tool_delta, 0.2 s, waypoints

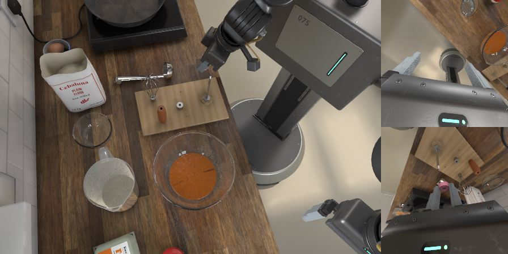R 59 605 460, -35 92 16, -43 -1 -90, 23. L 276 508 14, 0 100 0, -70 0 72, 110. Base. Camera 800, 4 91 41, 100 -4 0

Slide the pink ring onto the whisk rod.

R507491519507501514477 L501500501 B501500500
